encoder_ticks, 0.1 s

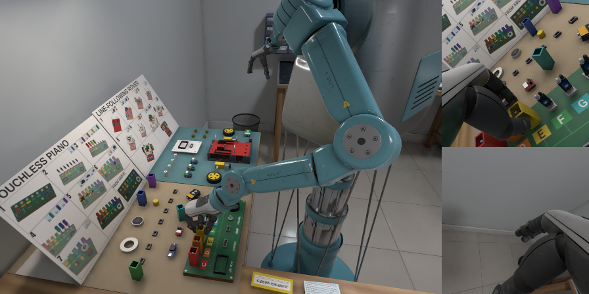R joints 64 36 -78 94 35 -68 64, 543 -165 255, 0 0 -100, 100 0 0, 96, tips 15 -12 123, 21 106 124, 4 106 125. L joints -54 12 27 108 9 -26 36, 97 486 57, 2 1 -100, -75 -67 -2, 7, tips 15 -32 124, 15 -63 125, 7 -45 63. Torso joints 495. Base. Camera -376 774 668, 67 -52 -53, -62 -78 -2
2771,2460,1165,3120,2444,1276,2771,96,15,-12,123,21,106,124,4,106,125,1428,2183,2355,3271,2149,1755,2458,7,15,-32,124,15,-63,125,7,-45,63,495,0,0,2048

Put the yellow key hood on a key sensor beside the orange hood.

2771,2460,1165,3120,2444,1276,2771,96,15,-12,123,21,106,124,4,106,125,1427,2183,2356,3274,2150,1753,2459,0,15,-33,124,15,-62,124,7,-45,63,495,0,0,2048
